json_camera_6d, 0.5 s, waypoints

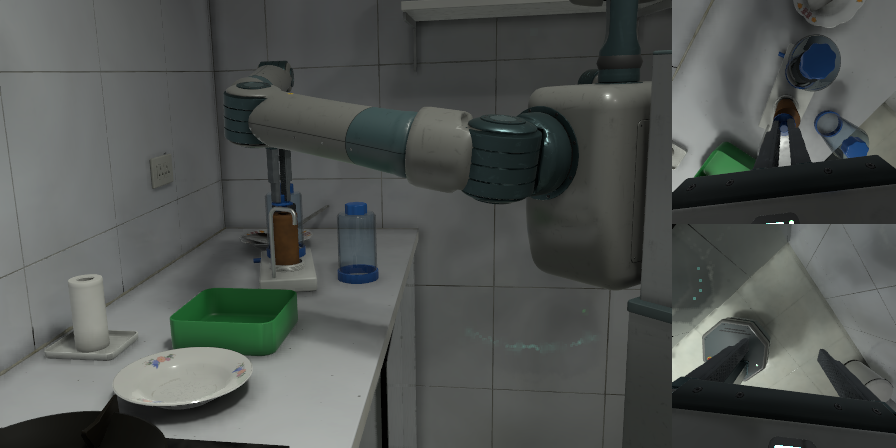R 587 -53 1583, 4 98 21, 84 -14 53, 128. L -123 -62 1550, 4 98 21, 81 -15 57, 14. Base. Camera 459, -4 -98 -21
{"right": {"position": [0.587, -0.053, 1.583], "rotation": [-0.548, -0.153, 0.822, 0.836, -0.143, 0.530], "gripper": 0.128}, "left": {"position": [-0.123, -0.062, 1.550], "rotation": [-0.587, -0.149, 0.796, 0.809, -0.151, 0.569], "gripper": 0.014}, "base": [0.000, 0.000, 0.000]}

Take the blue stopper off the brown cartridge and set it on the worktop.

{"right": {"position": [0.587, -0.053, 1.582], "rotation": [-0.548, -0.154, 0.822, 0.836, -0.144, 0.530], "gripper": 0.128}, "left": {"position": [-0.211, -0.007, 1.517], "rotation": [-0.594, -0.147, 0.791, 0.804, -0.151, 0.575], "gripper": 0.000}, "base": [0.000, 0.000, 0.000]}
